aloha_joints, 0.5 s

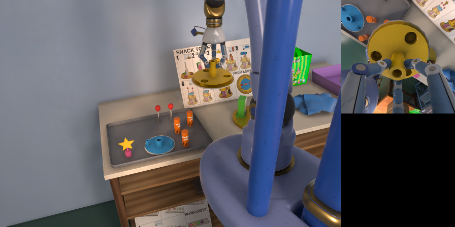R joints 10 13 -8 101 3 66 79, 466 -121 298, 0 1 -100, -14 -99 -1, 26, tips 0 -23 146, 17 11 146, -17 9 146. Torso joints 530. Base. Camera -363 517 711, 76 -39 -52, -50 -86 -7
[0.180, 0.235, -0.136, 1.760, 0.046, 1.149, 1.385, 0.18, 0.000, -0.023, 0.146, 0.017, 0.011, 0.146, -0.017, 0.009, 0.146, 0.530, 0.000, 0.000, 0.000]

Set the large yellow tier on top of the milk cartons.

[0.391, 0.264, -0.284, 1.649, 0.078, 1.240, 1.254, 0.07, 0.000, -0.009, 0.140, 0.001, -0.001, 0.137, 0.000, -0.002, 0.136, 0.530, 0.000, 0.000, 0.000]
